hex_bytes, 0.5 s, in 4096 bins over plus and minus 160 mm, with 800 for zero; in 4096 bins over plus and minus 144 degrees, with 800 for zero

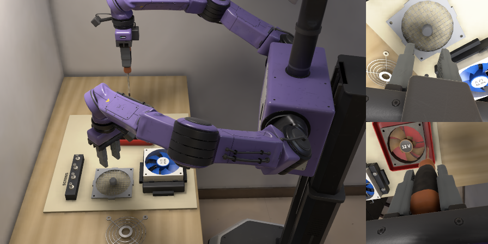R -173 683 1141, 1 100 -1, -5 1 100, 30. L -198 827 825, 0 100 0, 67 0 74, 35. Camera 948, 1 64 77, 100 -2 0

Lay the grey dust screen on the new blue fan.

800800800800800800C8E7FC804B68800800800A08
